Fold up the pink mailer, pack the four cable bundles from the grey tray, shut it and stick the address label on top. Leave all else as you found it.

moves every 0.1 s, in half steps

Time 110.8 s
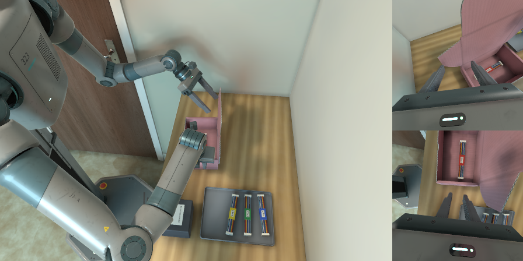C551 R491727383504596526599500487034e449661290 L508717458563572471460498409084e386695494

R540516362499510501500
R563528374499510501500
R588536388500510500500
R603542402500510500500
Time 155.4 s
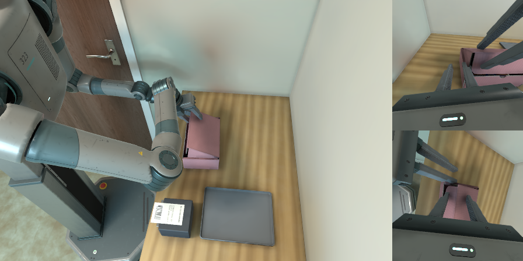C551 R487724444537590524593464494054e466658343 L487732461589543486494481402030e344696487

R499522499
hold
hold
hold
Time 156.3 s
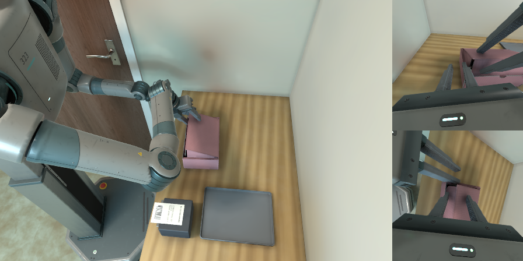C551 R485726444540589524592460493055e465660344 L487732461589544485494480402030e344696487

R460516500
R465524501500500503500
R469528502
hold
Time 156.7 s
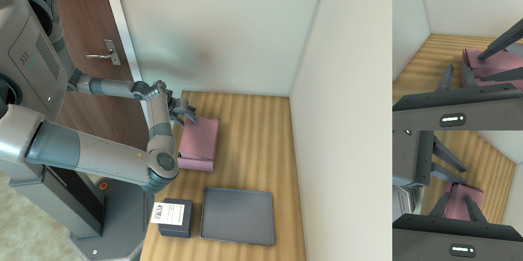C551 R480729444540589523592461493054e463662344 L487732461589543485493480402030e344696487

R487512502 L499506501
hold
R499498499500500500500 L499498499500500500500
hold
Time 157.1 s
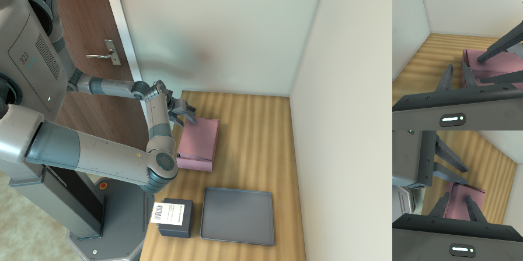C551 R480730444540589523592460493054e462663344 L487732461589544485493480402030e344696488

hold
hold
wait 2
R497500497
R493502496
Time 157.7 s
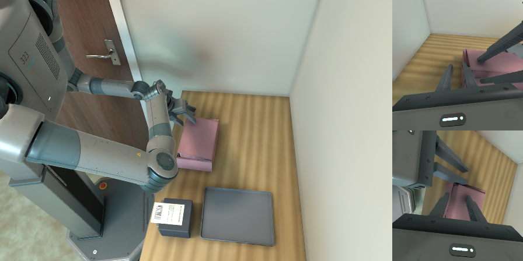C551 R480730444540589523592461493054e463663344 L487732461589543485493480402030e344696488

R491510495500500503500
R490522496500500506500
R490532496
R491534498501500508500
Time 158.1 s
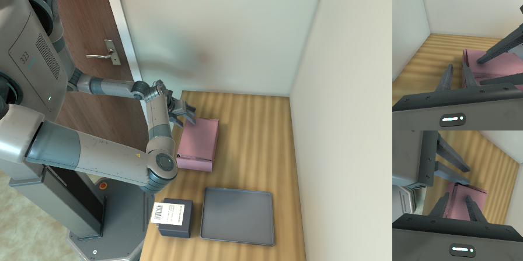C551 R479732444539589524592462493054e462664344 L487732461589543485493480402030e344696488

R493532496
R496526496
R496518496
R496512496499502501500
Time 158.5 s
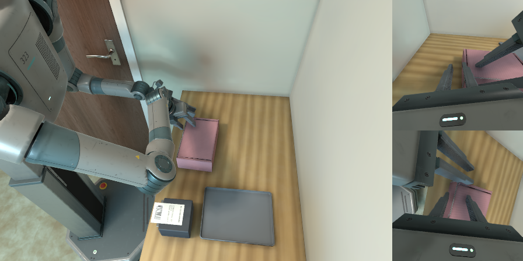C551 R479736444537590524593464493054e461665344 L487732461589543485493480402030e344696488

hold
hold
hold
R496490496
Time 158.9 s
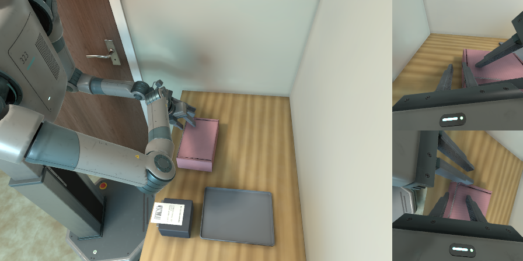C551 R479736444538590523593463493054e460665344 L487732461589543485493480402030e344696487

R494470492 L500496500
R490436478500500500500 L504484498504500504500
R486412458501500493500 L511464494509500508500
R477422424501500487500e517478432 L523438483516502515500
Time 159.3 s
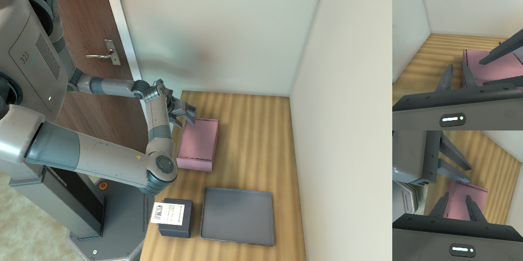C551 R478729442538590523593463493054e462663342 L487731461588545486494481402030e345696488

R468446391500500479500e504490408 L535422469521506521500
R462470368500500476500e490500387 L540430452522512530500
R457484358500500473500e477508381 L541450435521518537500
R454490358500500473500e467510380 L539470425517522541500
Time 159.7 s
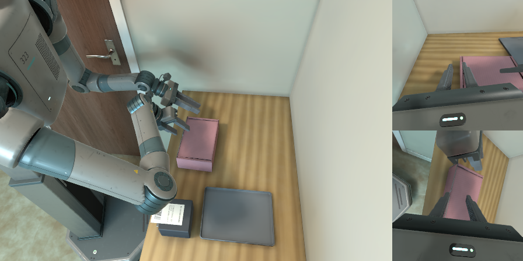C551 R473722424548584524588452493054e462662326 L493720455580558487491491401030e359698488

R450492360498500472500e460512382 L538480421517524544500
R443494362498500472500e450514384 L536486420517526544500
R438496365498500472475e445514387 L535486421515526543500
R432500365498500472500e435516389 L531486429514522539500
